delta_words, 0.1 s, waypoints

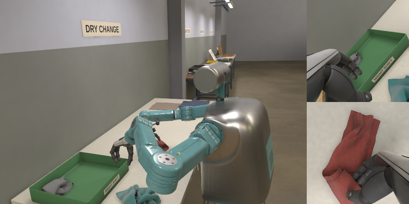R -4 694 1498, 61 62 50, -48 79 -39, 25, tips 15 27 124, 21 67 125, 4 67 125. L -157 517 943, -7 100 5, 85 8 -52, 43, tips 15 -18 124, 21 -75 125, 4 -76 126. Base. Camera 1539, -1 26 96, 100 5 0

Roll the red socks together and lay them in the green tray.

R left 17 up 13 near 16 tipaway 0 open 1t500500500i500500500m501500500 L left 1 tipaway 0 open 1t500500500m500501499 B500500500
